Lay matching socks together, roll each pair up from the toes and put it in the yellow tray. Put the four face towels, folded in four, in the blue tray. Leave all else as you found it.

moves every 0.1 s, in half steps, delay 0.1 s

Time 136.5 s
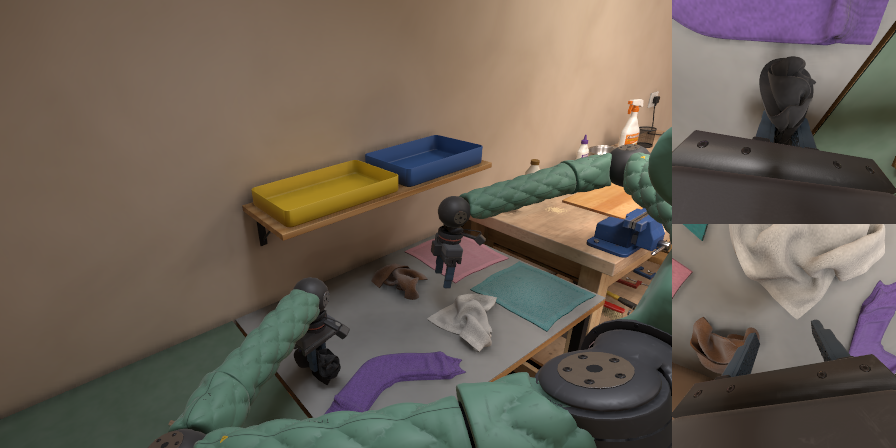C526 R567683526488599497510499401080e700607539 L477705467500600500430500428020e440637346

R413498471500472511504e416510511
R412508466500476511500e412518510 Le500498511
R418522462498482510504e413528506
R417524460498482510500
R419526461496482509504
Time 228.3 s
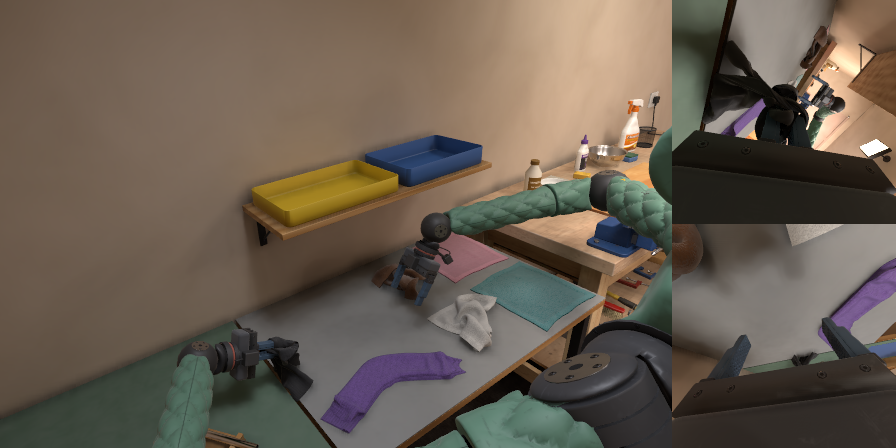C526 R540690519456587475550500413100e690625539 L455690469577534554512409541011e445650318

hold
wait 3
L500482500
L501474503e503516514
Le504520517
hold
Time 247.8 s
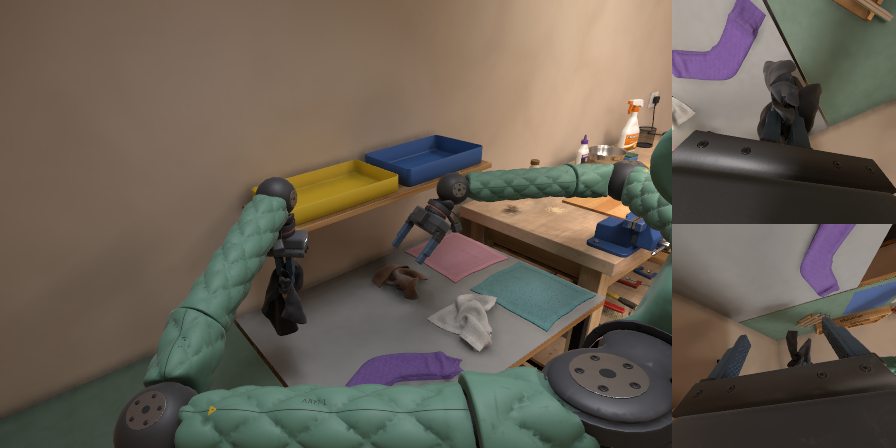C526 R540652512437571468545500411100e701618538 L464642469500600500402500518010e438618349

hold
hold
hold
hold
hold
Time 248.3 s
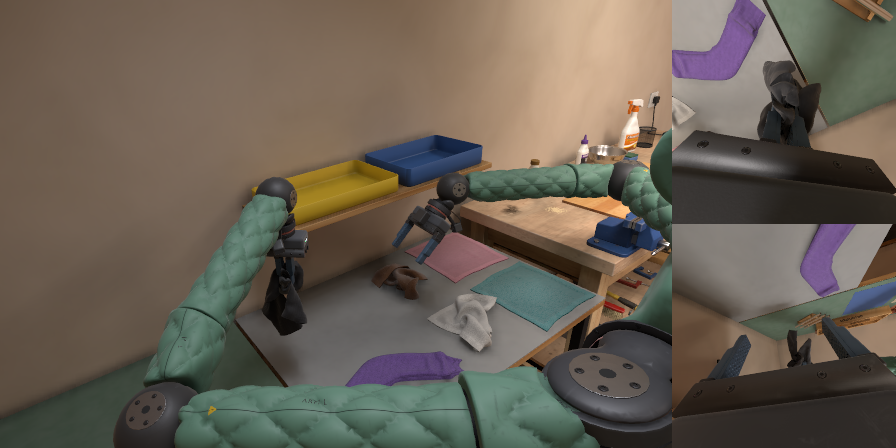C526 R540652512437571468545500411100e701618538 L464642469500600500402500518010e438618349

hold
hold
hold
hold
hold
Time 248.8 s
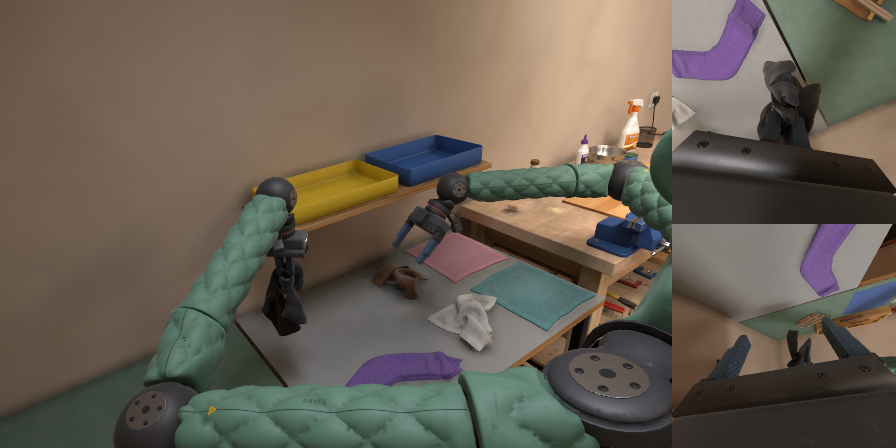C526 R540652512437571468545500411100e701618538 L464642469500600500402500518010e438618349

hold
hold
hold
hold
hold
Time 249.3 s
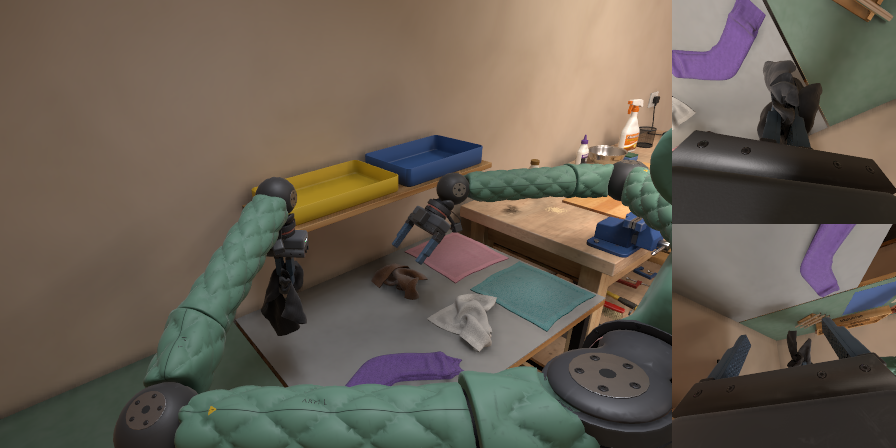C526 R540652512437571468545500411100e701618538 L464642469500600500402500518010e438618349

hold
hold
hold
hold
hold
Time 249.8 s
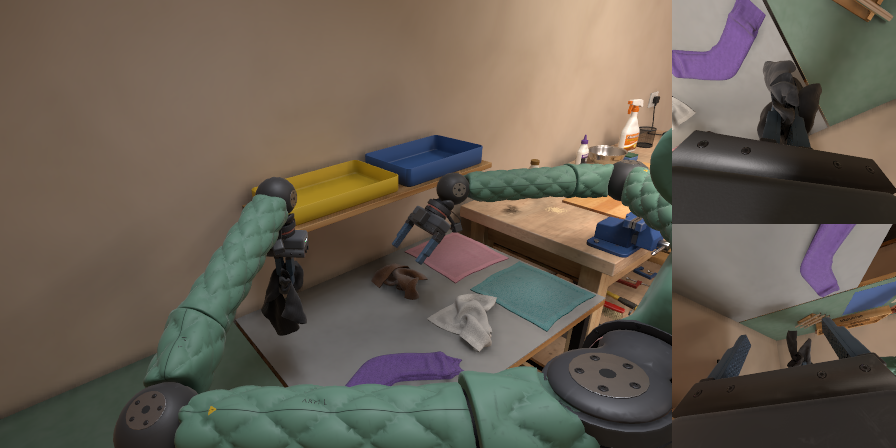C526 R540652512437571468545500411100e701618538 L464642469500600500402500518010e438618349

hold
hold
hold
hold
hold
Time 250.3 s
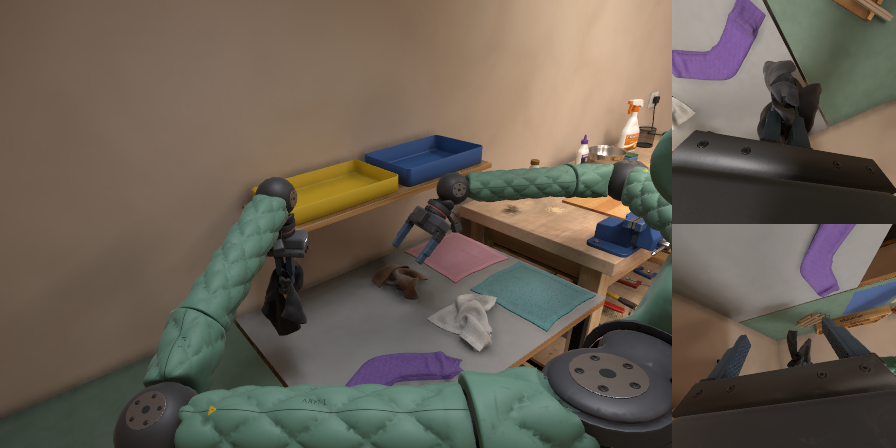C526 R540652512437571468545500411100e701618538 L464642469500600500402500518010e438618349

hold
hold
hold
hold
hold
R527506509503514493495 L500528500500494500500
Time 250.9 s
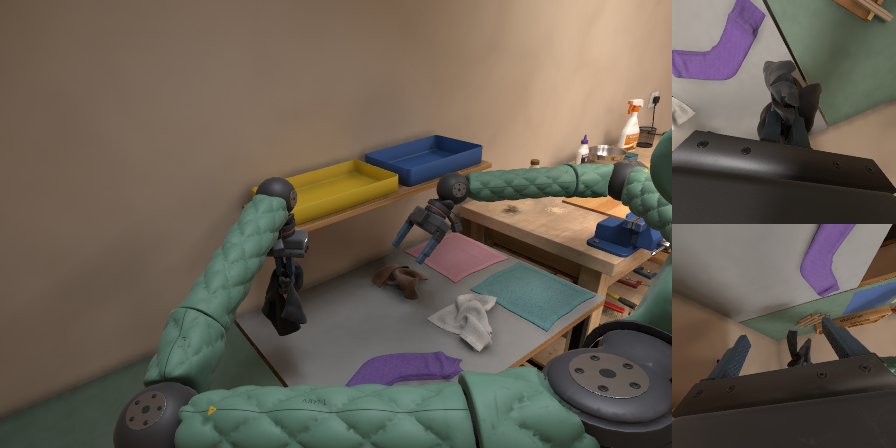C526 R540652512437571468545500411100e701618538 L464642469500600500402500518010e438618349

R551514518504528484490 L498560504500488500500
R564516524506532481500e538474492 L500574504501488498500
R564518524504532480488e533476492 L500572504500488500500
R562518523504530480500e531478493 L498572504500488500500
R564522524504532480495 L498578504500486500500e504538506
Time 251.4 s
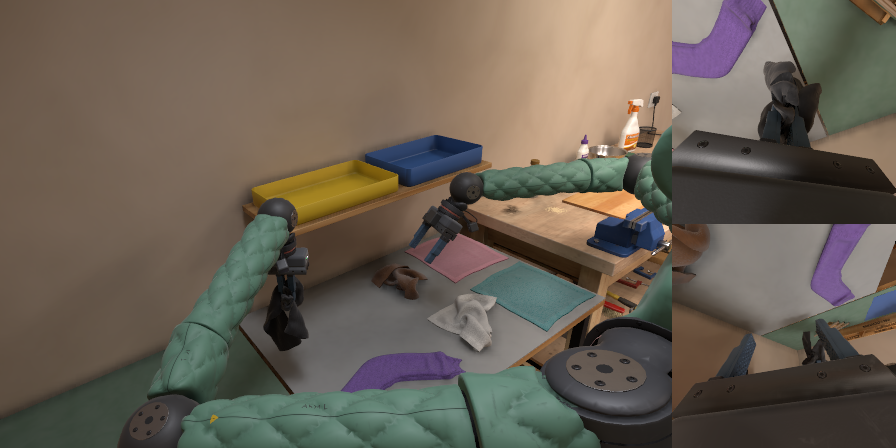C526 R551655517441579483525498403085e710612536 L463656470500600500401500510010e438623348

R561516525506532481500 L497572503502486501500
R564516524505530478495 L500568504502488501500
R563520519502530479500 L516566513500488500500
R562518519499530480495 L531552524500488500500
R560518518497530481500 L539546527500486500500
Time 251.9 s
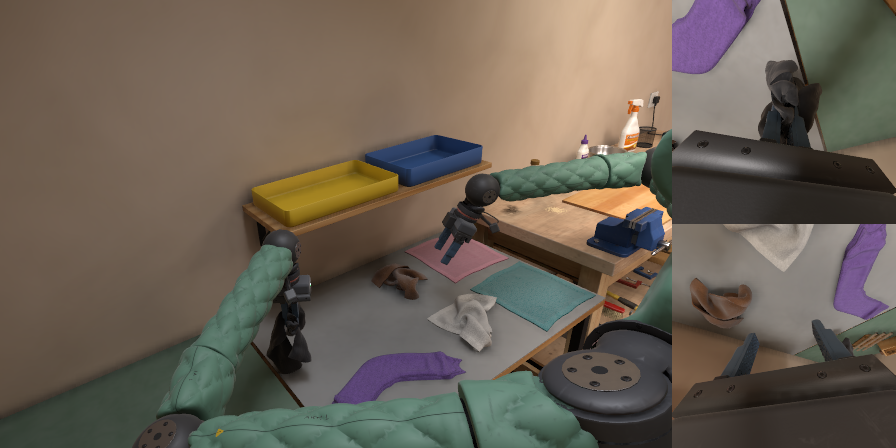C526 R568661523454589501497499400075e719608533 L463676472500600500400500499010e440632349

R559518515495528481495 L541546527500486500500
R559516515495528481500 L539546527500488500500
R559516515495530481495 L539546527502488501500
R559516515497530481500e508494497 L537546526502488501500e513526542
R557516514497528481495 L538544528500488500500e514524545
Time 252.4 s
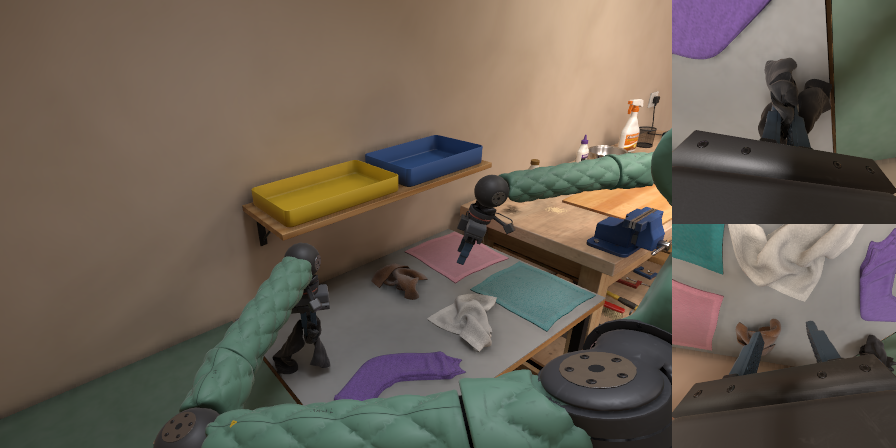C526 R583666528471595507469498405060e725608531 L473689480500600500401500488010e442639357

R550512514494526483500 L532536539
R542512513493524484495 L526532552
R536510512493524486500 L522528558
R534510512492524488495 L522526558
R535508510492524488500 L523526559
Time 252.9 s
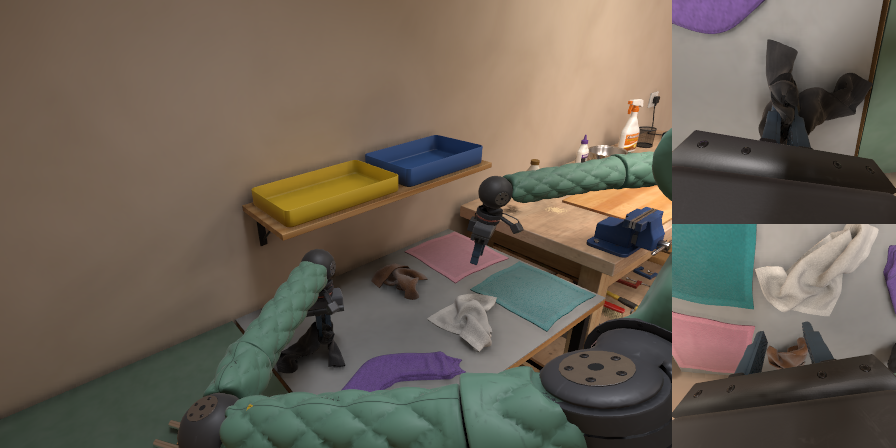C526 R596671532487599507448499415050e729607529 L481700492500600500401500483010e446645370

R537508511492524488495 L523526559
R537508511492524488500 L523524559
R533508509492520488500 L519522553e527512561
R520504504495514491500 L512514533
R506498500
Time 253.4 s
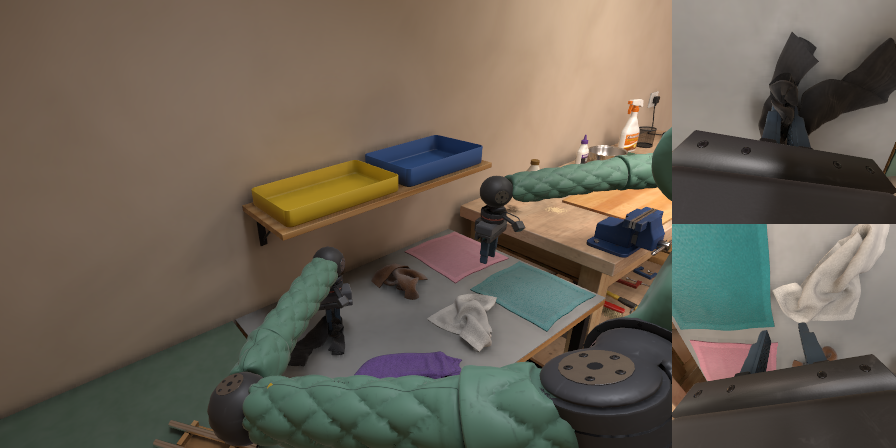C526 R605674536498600501431499428040e732607528 L488707508500600500401500483010e453649386

L499498497
hold
hold
hold
R498498499
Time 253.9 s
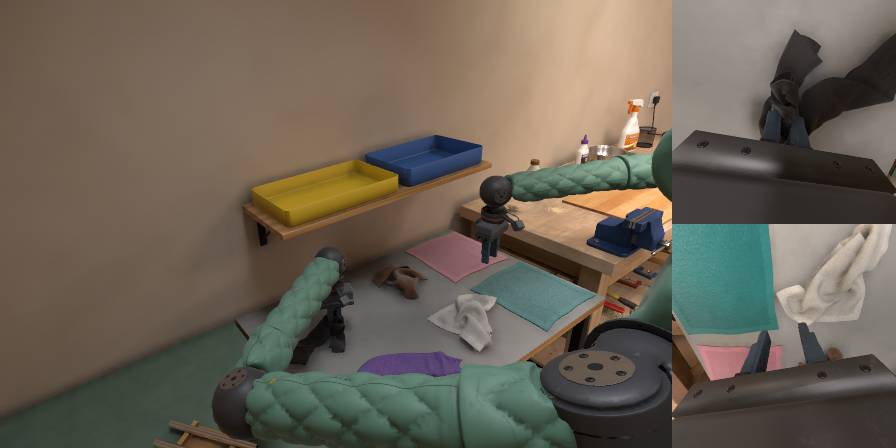C526 R606674536500600500429500430040e732607528 L488708509500600500401500483010e453649387

L499498497
hold
hold
hold
hold
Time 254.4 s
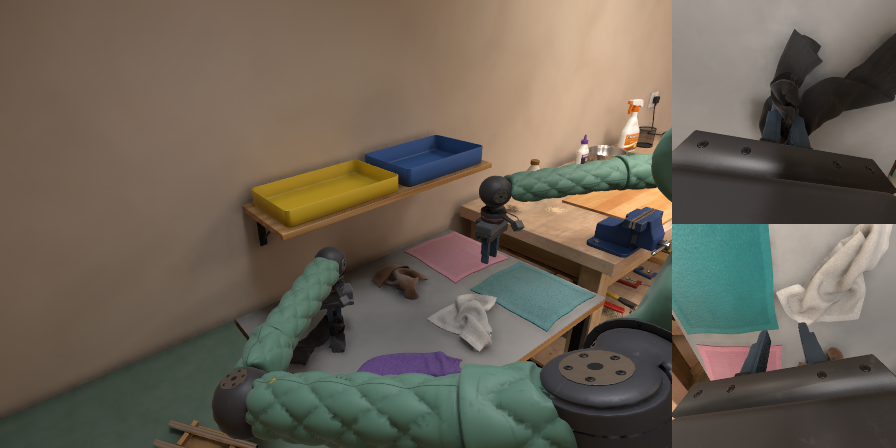C526 R606674536500600500429500430040e732607528 L488708509500600500401500483010e453649387

hold
hold
L499498497500500500511
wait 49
L501496498502500501520
hold
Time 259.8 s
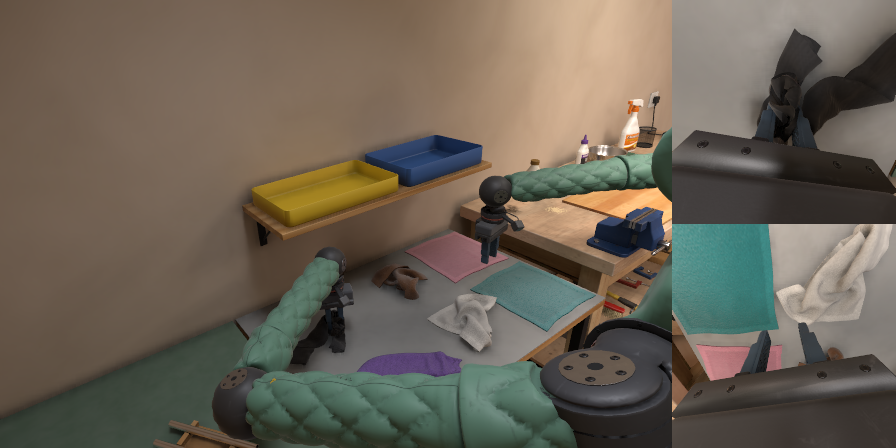C526 R606674536500600500429500430040e732607528 L488708509500600500401500483021e453649387

hold
hold
L500498496501500498519
hold
L499498497500500500500
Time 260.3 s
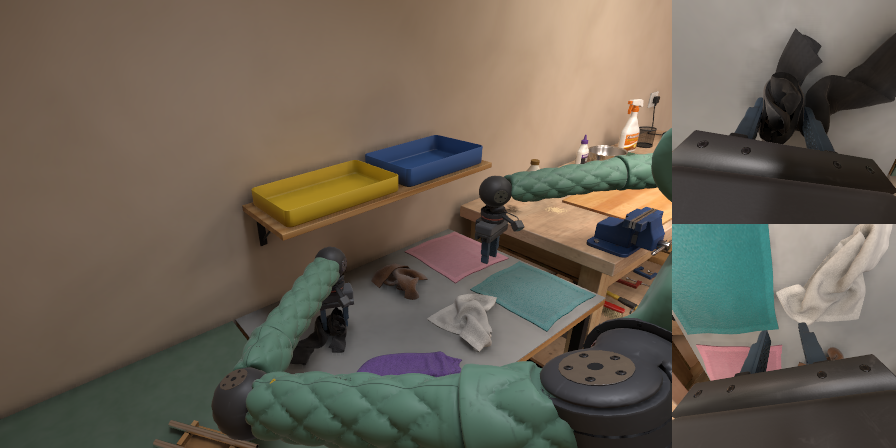C526 R606674536500600500429500430040e732607528 L488708509500600501401500483060e453649387

hold
L508486497
L520468493
L531454493
L532450491
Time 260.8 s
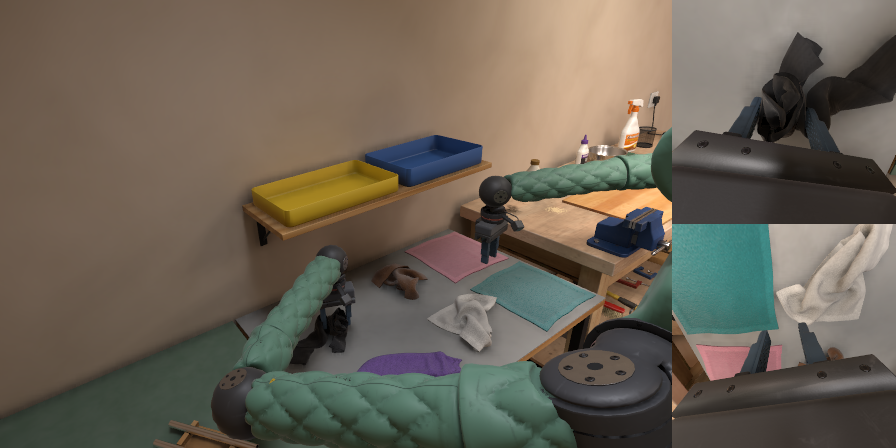C526 R606674536500600500429500430040e732607528 L490705509500600501401500483060e453648387

L545458484500502500497
L567470469500504500500
L582482458500506500500e504504506
L588486454500508500495e504506506
L587486456498508499494e506508511
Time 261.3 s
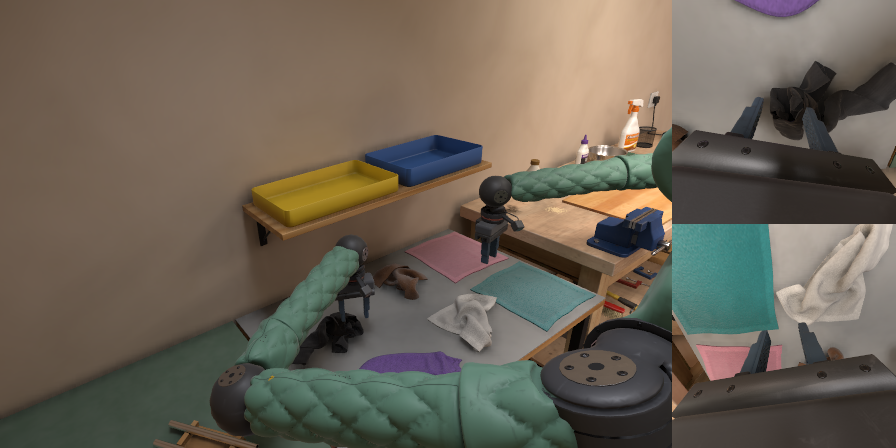C526 R606674536500600500429500430040e732607528 L505697503500600501401500486057e453647387

L588488454499508497500
L586492453500508500497
L582504453499506502500
L581514455498504504500
L582516453498504506500
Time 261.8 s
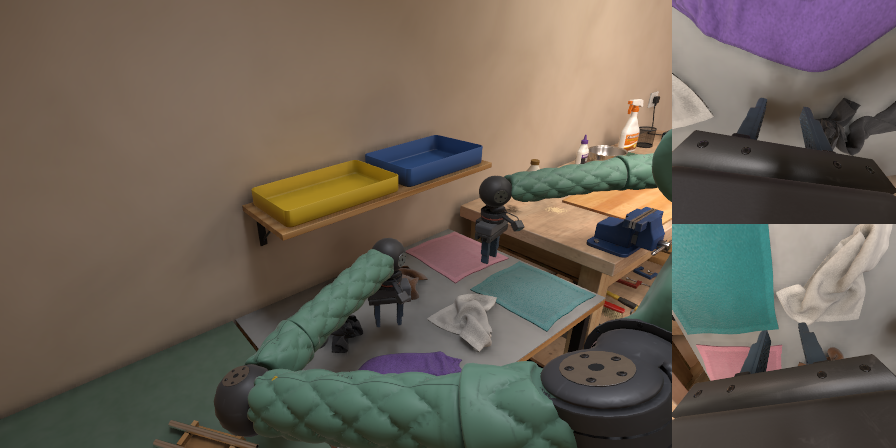C526 R606674536500600500429500430040e732608528 L527695492499600501400499492048e454649389

L582516453500504506495e519518527
L582516453500504504500
L580514453500504504500
L580516453500504506500
L581514455500504506495
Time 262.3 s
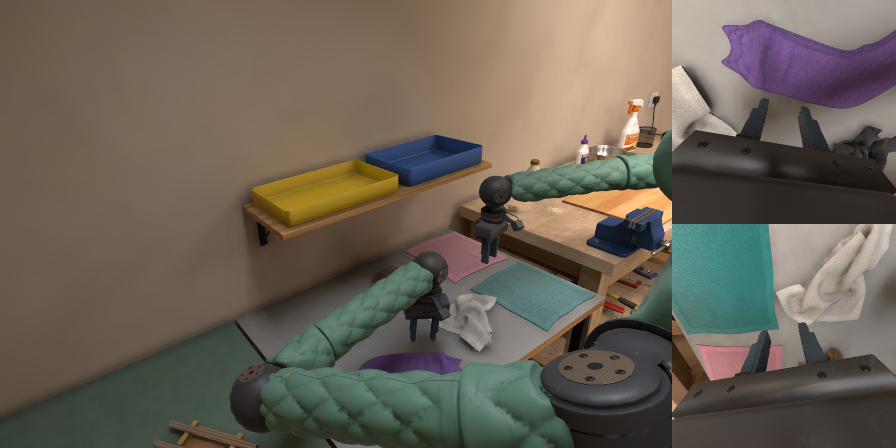C526 R606674536500600500429500430040e732607528 L549700480494600501400494496043e459655395

L581516455498504504500e533520541
L564512464498502504500e523498539
L532504480e509488525
L505498493500500500500
hold
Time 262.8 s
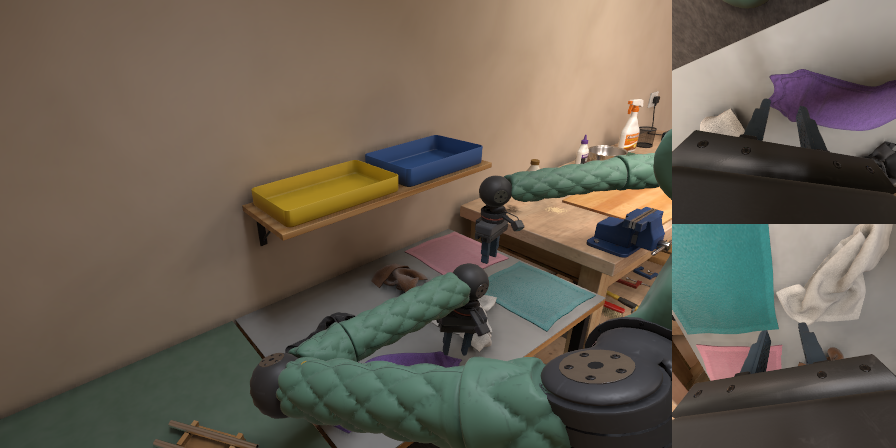C526 R606674536500600500429500430040e731607528 L566704471489599500401489498038e465657404

R497496497 L499496497
hold
hold
Le496476509
Le489448517
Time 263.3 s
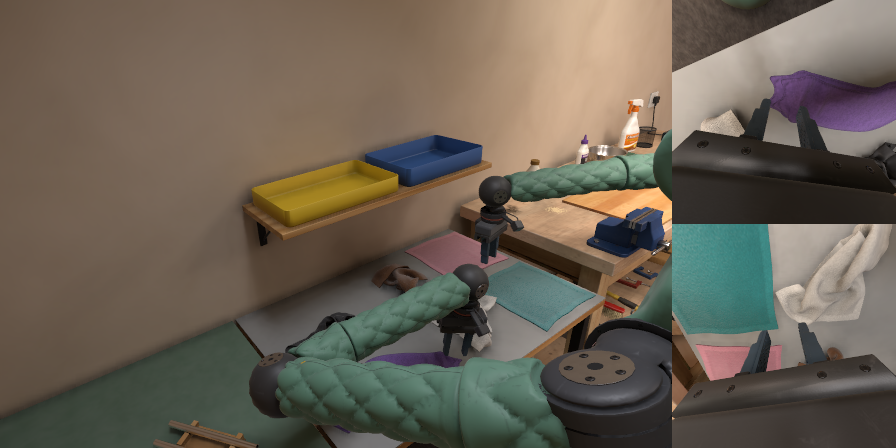C526 R606674536500600500429500430040e731608528 L566704471490599500401490498038e465657404

Le488438519
Le490434520
Le494432521
Le495432522
Le496436520
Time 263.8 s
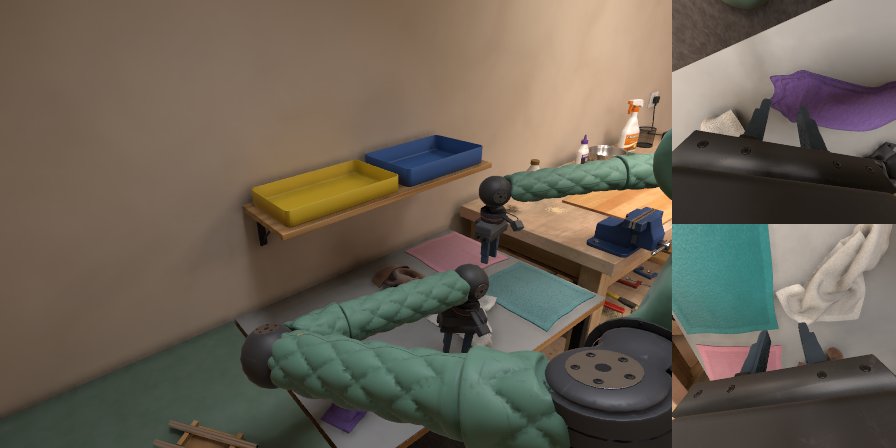C526 R606674536500600500429500430040e731607528 L566704471489599500401489498038e462640409

Le500434522
Le501434520
Le502446516
hold
hold
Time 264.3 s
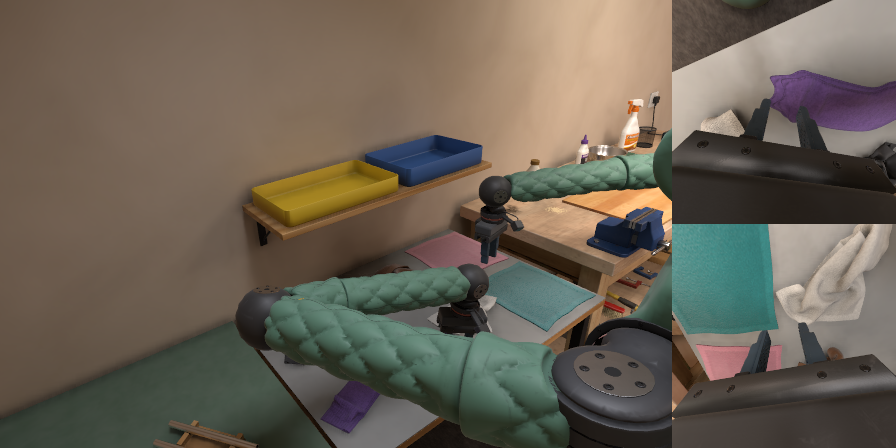C526 R606674536500600500429500430040e731607528 L566704471489599500401489498038e462623414

hold
hold
L501508498
L499518497500500500503
L499522497
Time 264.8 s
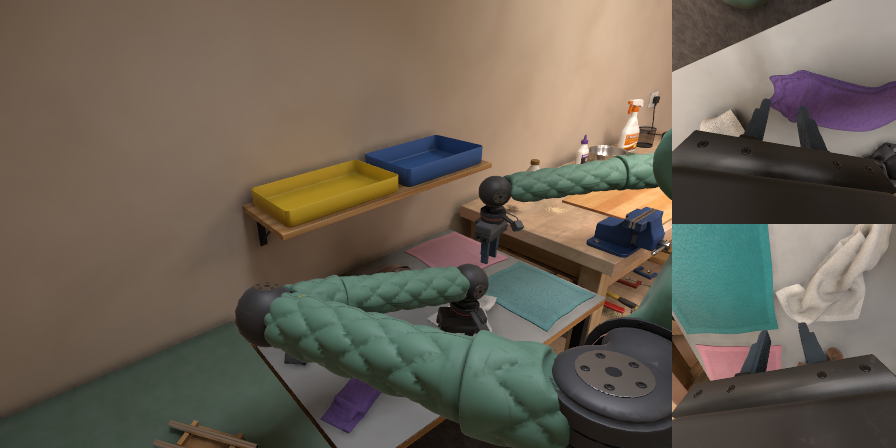C526 R606674536500600500429500430040e731607528 L566704471490599500401490498038e462623414

L499520497
L499520497
L499520497
L499520497
L498520499500500500497
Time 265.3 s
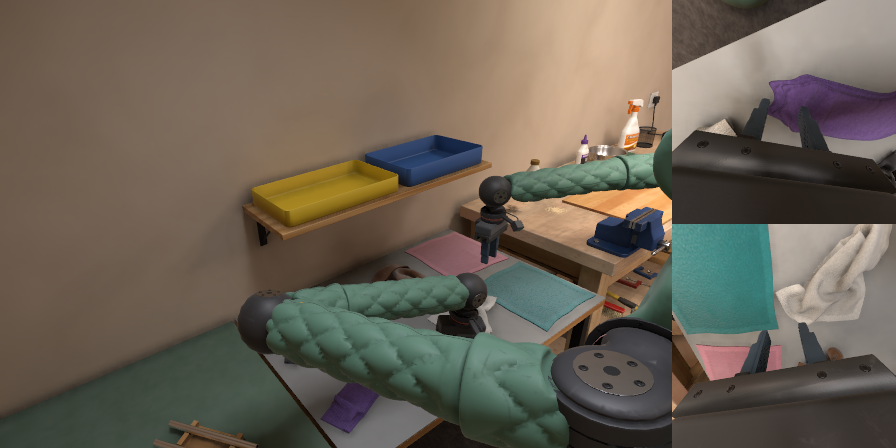C526 R606674536500600500429500430040e731607528 L565711471490599500401490498041e463627414

L496512498
L494502498501500498492
L494502498
L493502497501500498495
L493502497
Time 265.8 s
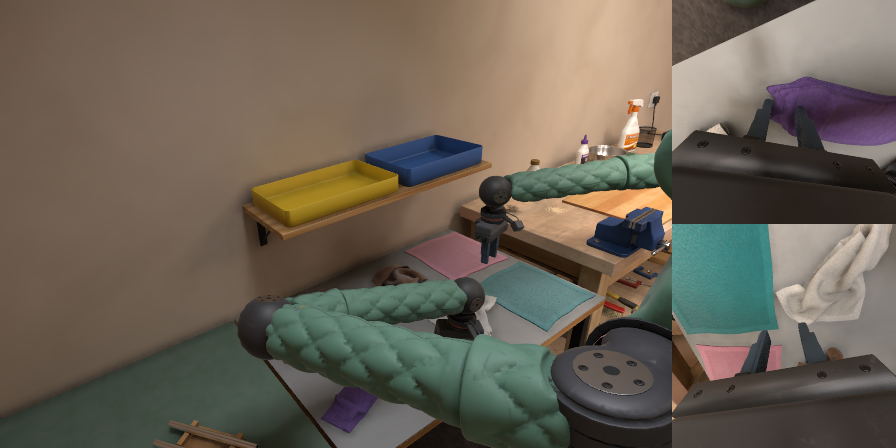C526 R606674536500600500429500430040e731607528 L565713471491600500400491498033e462629413

L493500497500500500495e498496499
L493500497
L494502498501500498495
L493500497
L493502495499500497495
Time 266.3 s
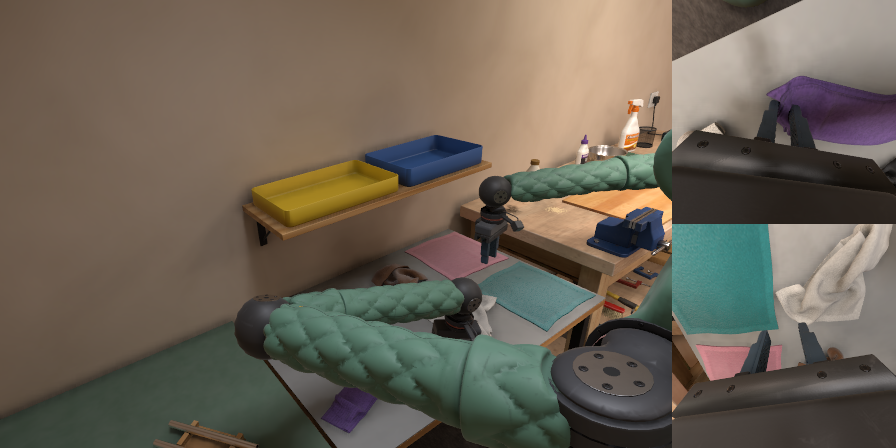C526 R606674536500600500429500430040e731608528 L563713471491600501400491499018e461628411

L493502497
L494502498501500498496
L493502497
L493502497501500498495
hold
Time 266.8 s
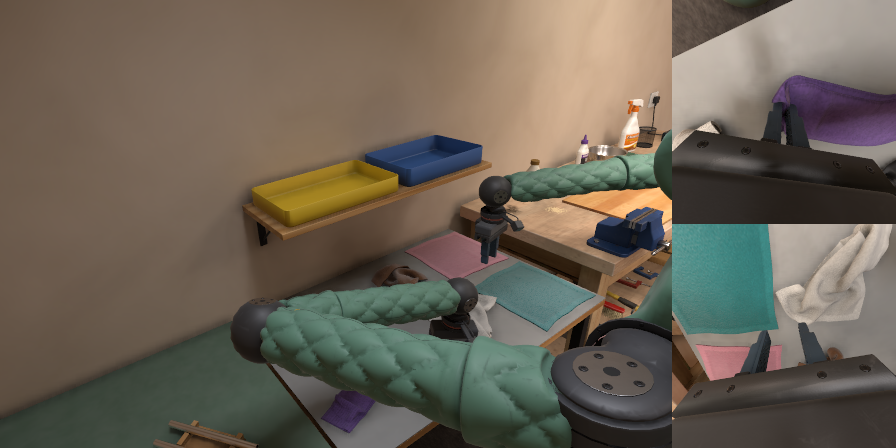C526 R606674536500600500429500430040e731608528 L562713471493600501400493499008e460628409

L495502496
L497502497
hold
hold
L495492496500500485500
